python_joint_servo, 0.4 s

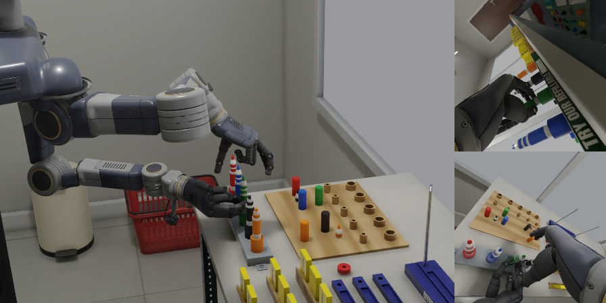R joints 51 99 -96 115 58 -83 97, 477 -226 162, 0 0 -100, 88 -48 0, 96, tips 15 -12 123, 24 106 124, 6 106 125, -10 41 66, -21 39 60. L joints -68 14 27 77 76 -15 -171, 473 -225 70, 94 -35 -5, 35 94 -1, 12, tips 15 -33 124, 23 -60 125, 6 -61 125, -10 -43 56, -22 -42 51. Torso joints 598. Base. Camera -191 -1640 905, 37 83 -41, 91 -42 -4
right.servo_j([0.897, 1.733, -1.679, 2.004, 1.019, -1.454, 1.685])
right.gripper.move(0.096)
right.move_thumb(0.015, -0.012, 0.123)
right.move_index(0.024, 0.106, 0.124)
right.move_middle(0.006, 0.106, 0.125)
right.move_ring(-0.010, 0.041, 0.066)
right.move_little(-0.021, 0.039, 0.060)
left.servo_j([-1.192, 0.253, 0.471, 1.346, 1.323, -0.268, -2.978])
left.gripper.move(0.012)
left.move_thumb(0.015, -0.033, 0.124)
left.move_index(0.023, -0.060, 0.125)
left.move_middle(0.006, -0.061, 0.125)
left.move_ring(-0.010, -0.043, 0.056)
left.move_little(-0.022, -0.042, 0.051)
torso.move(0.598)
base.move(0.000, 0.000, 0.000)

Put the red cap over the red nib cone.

right.servo_j([0.779, 1.662, -1.727, 1.789, 0.974, -1.279, 1.463])
right.gripper.move(0.060)
right.move_thumb(0.015, 0.012, 0.124)
right.move_index(0.024, 0.082, 0.125)
right.move_middle(0.006, 0.084, 0.125)
right.move_little(-0.021, 0.039, 0.059)
left.servo_j([-1.182, 0.250, 0.471, 1.342, 1.347, -0.292, -3.002])
left.gripper.move(0.018)
left.move_thumb(0.015, -0.030, 0.124)
left.move_index(0.024, -0.063, 0.125)
left.move_middle(0.007, -0.064, 0.125)
left.move_little(-0.021, -0.041, 0.051)
torso.move(0.601)
